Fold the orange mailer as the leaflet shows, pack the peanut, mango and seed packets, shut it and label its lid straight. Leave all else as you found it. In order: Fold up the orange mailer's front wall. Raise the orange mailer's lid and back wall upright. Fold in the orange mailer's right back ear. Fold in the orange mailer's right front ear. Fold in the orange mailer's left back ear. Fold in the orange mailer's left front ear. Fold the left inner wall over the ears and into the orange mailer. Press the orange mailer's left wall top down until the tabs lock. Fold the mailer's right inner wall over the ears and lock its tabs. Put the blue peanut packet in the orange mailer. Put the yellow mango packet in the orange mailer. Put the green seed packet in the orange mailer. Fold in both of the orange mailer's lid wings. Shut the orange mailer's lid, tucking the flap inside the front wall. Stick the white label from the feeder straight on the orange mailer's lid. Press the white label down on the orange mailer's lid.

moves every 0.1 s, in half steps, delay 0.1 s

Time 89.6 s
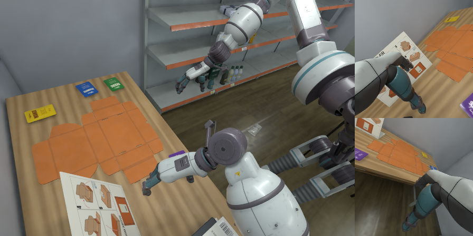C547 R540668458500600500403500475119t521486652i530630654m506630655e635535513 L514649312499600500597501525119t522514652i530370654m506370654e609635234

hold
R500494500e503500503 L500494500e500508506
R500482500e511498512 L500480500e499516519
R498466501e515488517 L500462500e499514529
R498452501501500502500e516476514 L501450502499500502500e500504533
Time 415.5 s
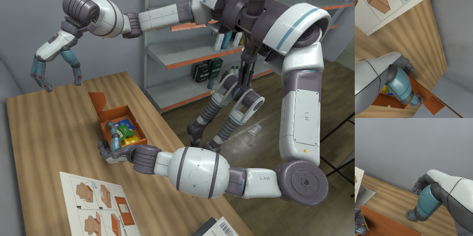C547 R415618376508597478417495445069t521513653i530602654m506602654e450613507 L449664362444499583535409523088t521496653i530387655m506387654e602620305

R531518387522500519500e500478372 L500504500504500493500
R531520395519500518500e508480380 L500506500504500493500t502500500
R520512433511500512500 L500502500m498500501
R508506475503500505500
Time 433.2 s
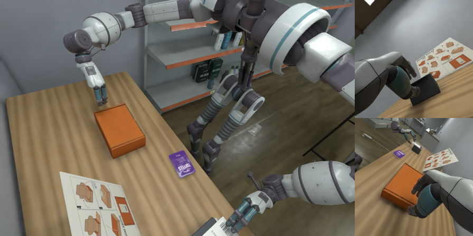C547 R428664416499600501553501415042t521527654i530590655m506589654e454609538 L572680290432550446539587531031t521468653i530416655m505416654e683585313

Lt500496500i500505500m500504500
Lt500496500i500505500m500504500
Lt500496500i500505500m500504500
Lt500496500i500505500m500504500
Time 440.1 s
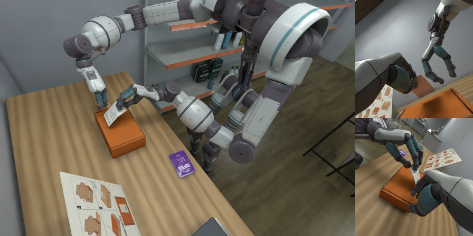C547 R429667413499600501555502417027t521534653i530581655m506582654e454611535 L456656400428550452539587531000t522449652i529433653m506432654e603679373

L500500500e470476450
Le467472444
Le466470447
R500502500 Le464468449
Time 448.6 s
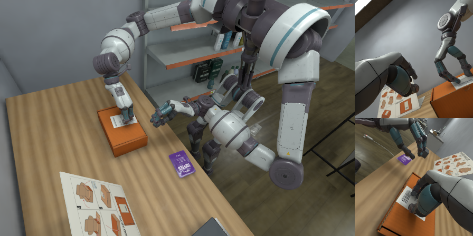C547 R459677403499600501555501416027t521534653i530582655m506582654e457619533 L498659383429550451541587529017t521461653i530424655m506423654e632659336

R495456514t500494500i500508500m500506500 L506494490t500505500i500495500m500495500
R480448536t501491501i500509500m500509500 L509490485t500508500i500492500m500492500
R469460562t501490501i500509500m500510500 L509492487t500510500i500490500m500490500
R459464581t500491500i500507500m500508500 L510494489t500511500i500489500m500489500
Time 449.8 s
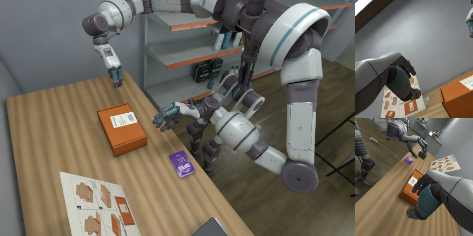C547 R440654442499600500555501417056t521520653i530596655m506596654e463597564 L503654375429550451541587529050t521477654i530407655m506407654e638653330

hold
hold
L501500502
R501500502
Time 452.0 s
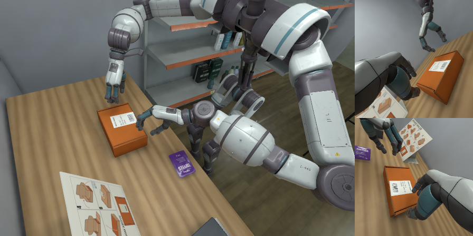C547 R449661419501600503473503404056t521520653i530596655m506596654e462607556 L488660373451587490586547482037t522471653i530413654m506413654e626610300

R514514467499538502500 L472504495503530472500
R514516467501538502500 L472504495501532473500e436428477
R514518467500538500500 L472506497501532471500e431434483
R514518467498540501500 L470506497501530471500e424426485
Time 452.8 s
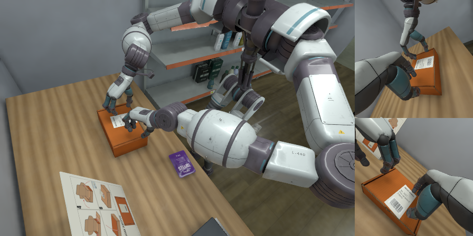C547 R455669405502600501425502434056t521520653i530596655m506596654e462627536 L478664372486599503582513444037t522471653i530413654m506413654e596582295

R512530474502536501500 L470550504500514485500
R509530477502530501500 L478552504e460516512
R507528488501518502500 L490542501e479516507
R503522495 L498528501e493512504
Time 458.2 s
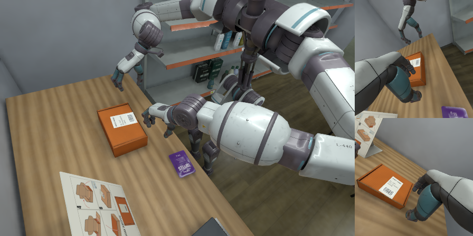C547 R461650430501600501415502448069t521514653i530603655m506603654e464612557 L501653370495600504578507438062t521483653i530401655m506400655e617572292

done
